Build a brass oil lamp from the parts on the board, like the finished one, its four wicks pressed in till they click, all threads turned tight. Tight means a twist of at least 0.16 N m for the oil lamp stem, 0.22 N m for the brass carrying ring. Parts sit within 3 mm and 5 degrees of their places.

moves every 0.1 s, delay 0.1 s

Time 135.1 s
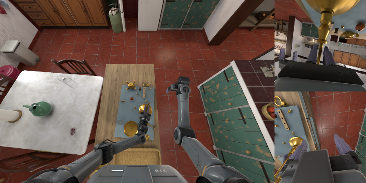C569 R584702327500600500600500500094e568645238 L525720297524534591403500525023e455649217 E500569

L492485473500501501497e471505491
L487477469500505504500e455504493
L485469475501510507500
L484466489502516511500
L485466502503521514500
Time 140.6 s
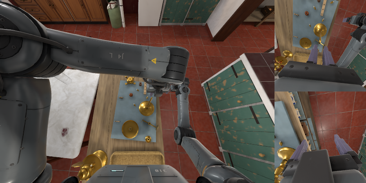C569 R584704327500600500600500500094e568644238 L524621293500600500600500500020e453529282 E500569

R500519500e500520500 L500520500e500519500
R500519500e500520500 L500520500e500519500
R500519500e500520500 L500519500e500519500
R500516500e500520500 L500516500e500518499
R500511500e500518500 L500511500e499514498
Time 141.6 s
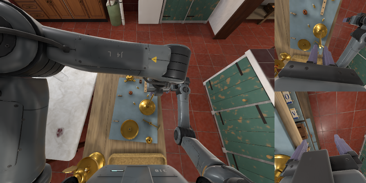C569 R584702327500600500600500500094e568645238 L524619293500600500600500500020e453529281 E500569

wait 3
L500514500
L500527500501500500500
L500531499
L500528499500500500479
L500525500
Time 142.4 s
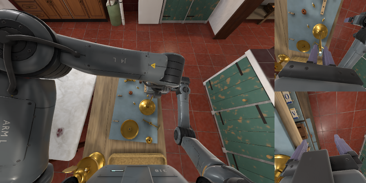C569 R584702327500600500600500500094e568645238 L524628293500600500600500500020e454534283 E500569

L501520501
L500512500
L500504500500505500500
L500500500500525500500
L500500500500547500500e505485493
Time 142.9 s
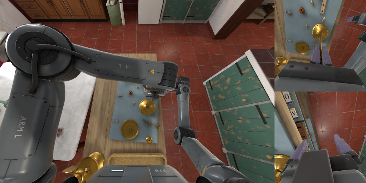C569 R584702327500600500600500500094e568645238 L524637293500600500600500497009e456539285 E500569

L500500500500558500500
L500500500500560500500
L500500500500559500500
L500500500501559500500
L500500500501559500500e510481488
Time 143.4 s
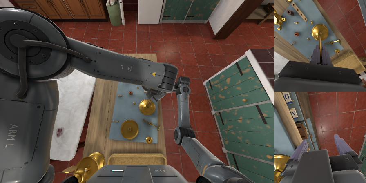C569 R584702327500600500600500500094e568645238 L524637293500600500550500414009e459531281 E500569

L500500500501559500500
L500500500501559500500
L500500500501559501500
L500500500501559501500e507492492
L500500500501556500511e501500499
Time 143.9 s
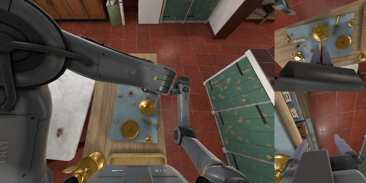C569 R584702327500600500600500500094e568645238 L524637293500600500445500417009e464522274 E500569

L500500500501534500500e497504504
L500500500501507500500e495508507
L500500500501477500500e491514511
L500500500500453500500
L500500501500443500500
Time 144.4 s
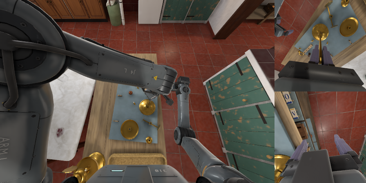C569 R584702327500600500600500500094e568645238 L524637293500600500418500443020e462525277 E500569

L500500501500442500500
L500500500500442500500
L500500500500442500500
L500500500501442500500
L500500500501442500500e496510505
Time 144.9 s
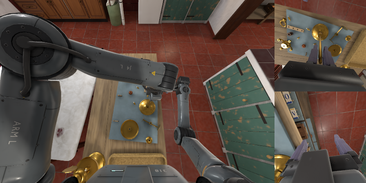C569 R584702327500600500600500500094e568645238 L524637293500600500513500401020e457535283 E500569

L500500500500441500500
L500500500500442500500e496512505
L500500500500442500500
L500500500500441500500e498508503
L500501500500442499500e500497499
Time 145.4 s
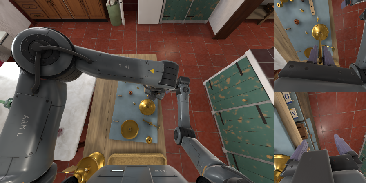C569 R584702327500600500600500500094e568645238 L524637293500600500594500467020e455542286 E500569

L500500500500442500500e500497499
L500500500500442500500e500500500
L501500500500441500500e500500500
L500500500500441500500e500500500
L500500500500442500479e500501500
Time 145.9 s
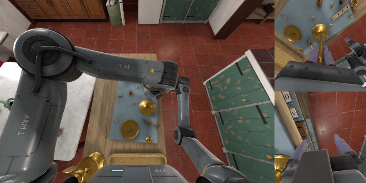C569 R584702327500600500600500500094e568645238 L524637293500600501572500569020e455542286 E500569

L500500500500442500500e501497499
L500500500500445500500e500499500
L500500500500465499500
L500500500500491499500
L500500500500523500500
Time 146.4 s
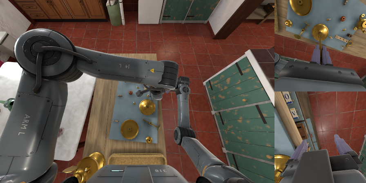C569 R584702327500600500600500500094e568645238 L524637293500600500485500599009e455542286 E500569

L500500500500547500500e504485494
L500500500500557500500e503487495
L500500500501559500500
L500500500501560500500
L500500500500560500500e507483492
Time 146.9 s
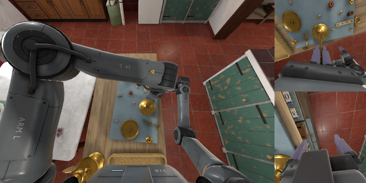C569 R584702327500600500600500500094e568645238 L524637293500600500560500580009e456537284 E500569

L500500500501559500500
L500500500501559500500
L500500500501559500500e509483489
L500500500501559500500
L500500500501560500500
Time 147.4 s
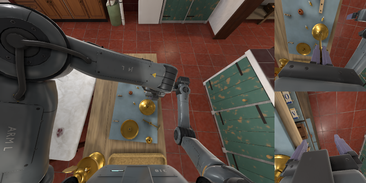C569 R584702327500600500600500500094e568645238 L524637293500600500598500481009e460529279 E500569

L500500500501559500500e511483486
L500500500501559500500
L500500500501559500500e503495496
L500500500501559500500e499501501
L500500500500559500500e500499499
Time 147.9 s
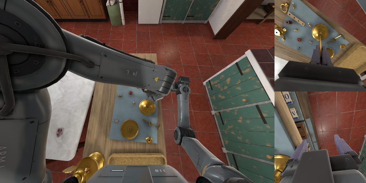C569 R584702327500600500600500500094e568645238 L524637293500600500526500403009e465522274 E500569

L500500500500560500500e500498499
L500500500500560500500e499499500
L500500500500559500500e499501501
L500500500500555500511e499500500
L500500500500534500500e498501501
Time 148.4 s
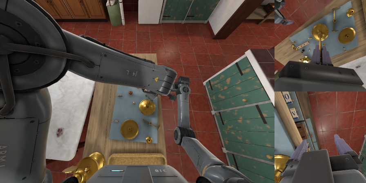C569 R584702327500600500600500500094e568645238 L524637293500600500424500435009e465522274 E500569

hold
hold
hold
hold
hold
L500500500500475500500
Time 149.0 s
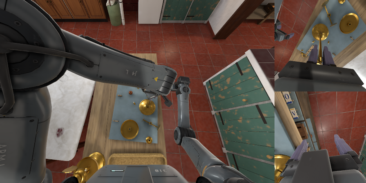C569 R584702327500600500600500500094e568645238 L524637293500600500408500460020e464522274 E500569

L500500500500451500500
L500500501500442500500
L500500501500441500500
L500500500500441500500
L500500500500441500500
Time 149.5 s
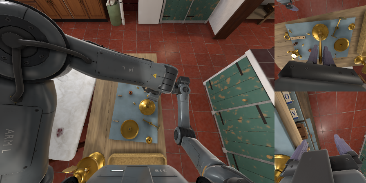C569 R584702327500600500600500500094e568645238 L524637293500600500476500403020e460528279 E500569

L500500500500441500500
L500500500500441500500
L499500500500441500500
L500500500500441500500
L500500500500441500500e498513505
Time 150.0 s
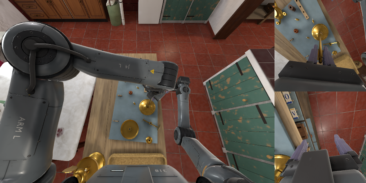C569 R584702327500600500600500500094e568645238 L524637293500600500577500436020e456538285 E500569

L500500500500441500500e500503501
L500500500500441500500
L500500500500441500500e501501500
L500500500500441500500e502498499
L500500500500441500500e502497499
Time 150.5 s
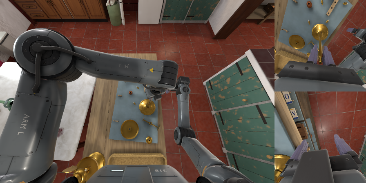C569 R584702327500600500600500500094e568645238 L524636293500600500591500541020e455542286 E500569

L500501499500441500500e501500500
L500500500500441500479e501500500
L500500500500441500500e500500500
L500500500500445500500e500500500
L500500500500465500500
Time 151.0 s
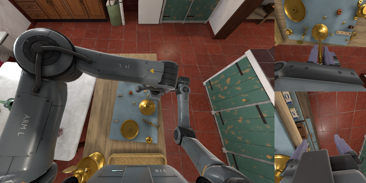C569 R584702327500600500600500500094e568645238 L524637293500600501504499600020e455542286 E500569

L501500500500491500500
L500500500500522500500e501492497
L500500500500547500500
L500500500500558500500
L500500500500559500500
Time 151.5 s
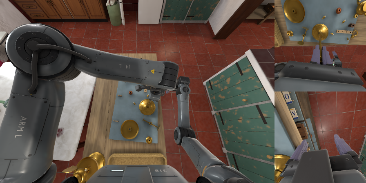C569 R584702327500600500600500500094e568645238 L524637293500600500530500595010e456539285 E500569

L500500500500559500500
L500500500501560500500
L500500500501560500500
L500500500501559500500e508482490
L500500500501559500500
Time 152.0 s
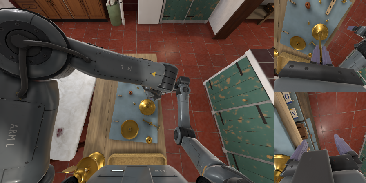C569 R584702327500600500600500500094e568645238 L524637293500600500599500514010e458532281 E500569

L500500500501559500500
L500500500501559500500
L500500500501559500500e512483486
L500500500501559500500
L500500500501559500500e504494495
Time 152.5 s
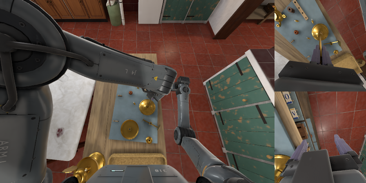C569 R584702327500600500600500500094e568645238 L524637293500600500556500417010e464523275 E500569

L500500500501559500500e499501501
L500499500500560500500e498501501
L500499500500560500500e500500500
L500499500500559500500e499500500
L500499500500559500500e500499500
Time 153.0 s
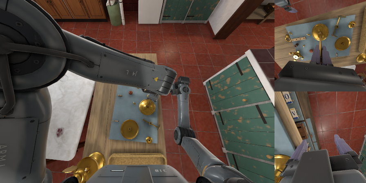C569 R584702327500600500600500500094e568645238 L524637293500600500449500414010e465522274 E500569

L500499500500555500511e501498499
L500499500500534500500
L500499500500507500500e495505505
L500499500500477500500
L500500501500453500500
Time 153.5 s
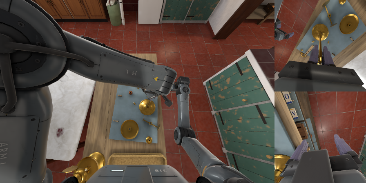C569 R584702327500600500600500500094e568645238 L524637293500600500411500454021e464522275 E500569

L500500500500443500500
L500500500500441500500
L500500500500441500500
L500500500500441500500
L500500500500441500500
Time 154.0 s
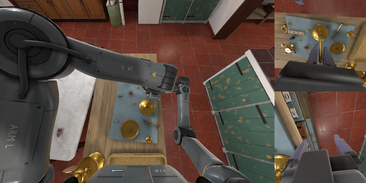C569 R584702327500600500600500500094e568645238 L524637293500600500498500400021e459531281 E500569

L500501500500441500500
L500501500500441500500e496512505
L500500500500441500500
L500499500500441500500
L500500500500441500500e498511504
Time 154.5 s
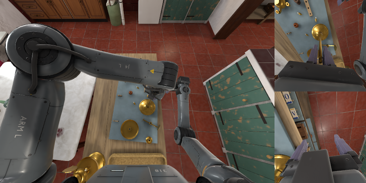C569 R584702327500600500600500500094e568645238 L524637293500600500589500455021e456539285 E500569

L500501500500441500500e500503501
L500500500500442500500e500500500
L500500500500442500500e502498499
L500500500500441500479e502498499
L500500500500441500500e501497499
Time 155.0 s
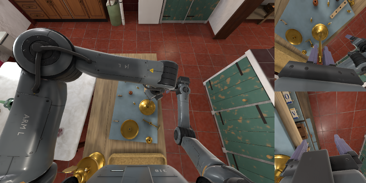C569 R584702327500600500600500500094e568645238 L524637293500600500580500560021e455542286 E500569

L500500500500445500500
L500500500500465500500e499503501
L500500500500487500500
hold
L500500500500500500500
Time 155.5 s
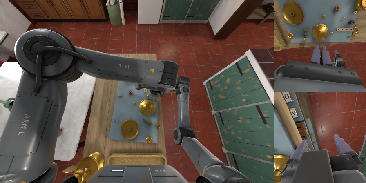C569 R584702327500600500600500500094e568645238 L524637293500600500527500596009e455542286 E500569

hold
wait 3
L500500500500525500500
L500500500500550500500
L500500500500558500500
L500500500500559500500e505483493
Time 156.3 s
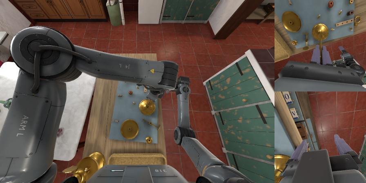C569 R584702327500600500600500500094e568645238 L524637293500600500560500580009e456540285 E500569

L500500500501559500500
L500499500501559500500
L500499500501560500500e508482490
L500499500501559500500
L500499500501559500500e510481488
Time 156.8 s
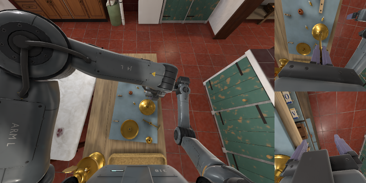C569 R584702327500600500600500500094e568645238 L524637293500600500598500481009e459531281 E500569

L500499500501559500500
L500499500501560500500
L500499500501560500500
L500499500500559500500e506490491
L500499500500559500500e502496496
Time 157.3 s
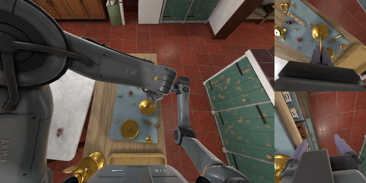C569 R584702327500600500600500500094e568645238 L524637293500600500525500403009e464523275 E500569

L500499500500559500500e499500500
L500499500500555500511e499500501
L500499500500534500500
L500499500500507500500e495505505
L500499500500476500500
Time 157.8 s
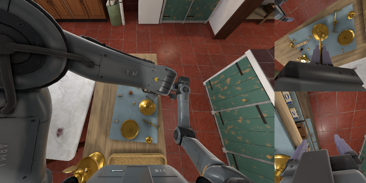C569 R584702327500600500600500500094e568645238 L524637293500600500435500424009e465522274 E500569

L500500501500453500500
L500500500500443500500
L500500500500441500500
L500500500500441500500
L500500500500441500500
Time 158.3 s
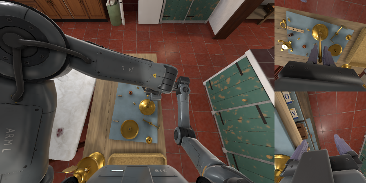C569 R584702327500600500600500500094e568645238 L524637293500600500510500400020e459530280 E500569

L500500500500441500500
L500500500500441500500
L500501500500441500500e497510504
L500501500500442500500
L500500500500442500500
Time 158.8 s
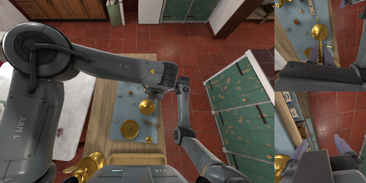C569 R584702327500600500600500500094e568645238 L524637293500600500594500465020e456538285 E500569

L500500500500441500500e498511504
L500500500500441500500e501500500
L500500500500441500500e501499500
L500500500500441500500e502497499
L500500500500441500479e500501500
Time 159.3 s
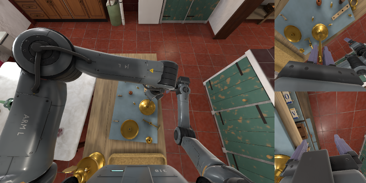C569 R584702327500600500600500500094e568645238 L524637293500600501573500569020e455542286 E500569

L500500499500441500500e500500500
L500500499500445500500
L500500500500465500500e499503501
L500500501500491500500
L500500500500522500500
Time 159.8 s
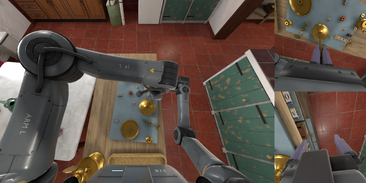C569 R584702327500600500600500500094e568645238 L524637293500600500485500599010e455543286 E500569

L500500500500546500500
L500500500500556500500
L500500500500558500500
L500500500500558500500
L500500500500558500500
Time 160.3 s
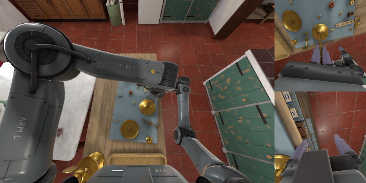C569 R584702327500600500600500500094e568645238 L524637293500600500558500581010e456538284 E500569

L500500500501558500500
L500500500501558500500e508482490
L500500500501558500500
L500500500501558500500
L500500500501558500500
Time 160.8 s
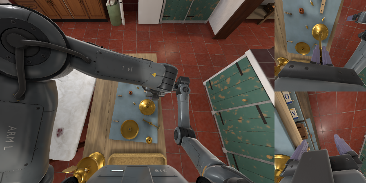C569 R584702327500600500600500500094e568645238 L524637293500600500599500486010e460529280 E500569

L500500500501558500500
L500500500501558500500e506490493
L500500500501558500500e503495496
L500499500500558500500e500499499
L500499500500558500500e499501501
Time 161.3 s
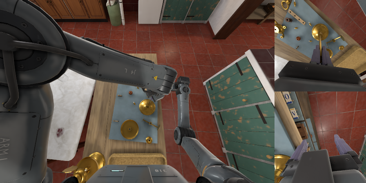C569 R584702327500600500600500500094e568645238 L524637293500600500532500405010e463524276 E500569

L500499500500558500500e500499500
L500499500500558500500e500498499
L500499500500558500500e499500500
L500499500500554500500
L500499500500534500500e502496497
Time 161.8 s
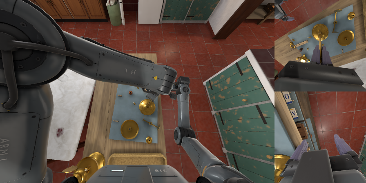C569 R584702327500600500600500500094e568645238 L524637293500600500431500428009e463524276 E500569

hold
L500499500500502500500
hold
L500499501500500500511
hold
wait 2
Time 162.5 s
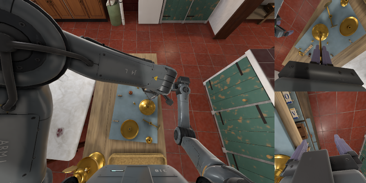C569 R584702327500600500600500500094e568645238 L524637293500600500412500452010e464523275 E500569

hold
hold
hold
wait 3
L500485499
L499469498500500500531
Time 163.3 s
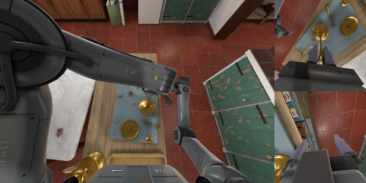C569 R584702327500600500600500500094e568645238 L524636293500600500412500452021e464523275 E500569

L495458495500497501500
L489457489500492503500
L478471479499484507500
L469488469499478509500
L466496465499475510500
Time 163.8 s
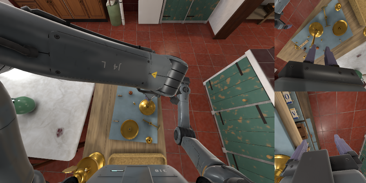C569 R584702327500600500600500500094e568645238 L517618286493600499422494437039e457512269 E500569

L466497466498474510500
L468501468498474510500
L471507470498474511500
L474513473498474511500
L478519477499475510500
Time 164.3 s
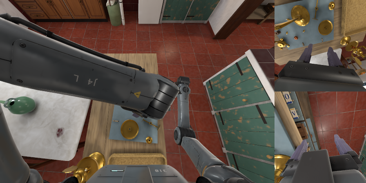C569 R584702327500600500600500500094e568645238 L500619269477597489463481409052e450511270 E500569

L482526480499475510500
L486532484498474510500e506526517
L490538488498474510500
L493542490499475510500
L494544491499475510500
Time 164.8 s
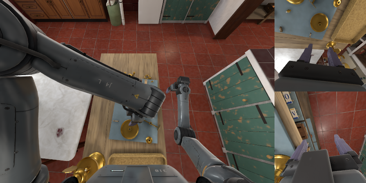C569 R584702327500600500600500500094e568645238 L492635260468591473514476404052e452524279 E500569

L494545492499475509500
L494545493499475509500
L495546492499474510500
L496546492499474510500
L496546492500475509500
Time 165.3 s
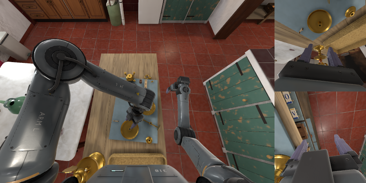C569 R584702327500600500600500500094e568645238 L489661255469584455562482423052e453549288 E500569

L496545493500475509500
L496545493499475509500
L496544493499476509500
L497540494499478509500
L498531496500483506500e487535496
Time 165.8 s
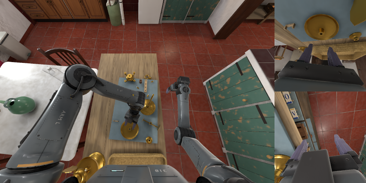C569 R584702327500600500600500500094e568645238 L486685251479578441592495460052e449575290 E500569

L499521497500488504500e488526496
L499510499500494502500
L500503500
hold
hold
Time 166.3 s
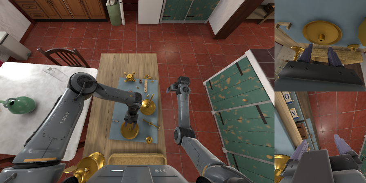C569 R584702327500600500600500500094e568645238 L486693250484577438597500475052e445586288 E500569

hold
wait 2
L499509495
L498519490e500518495
L498522488e497526492
L498521490
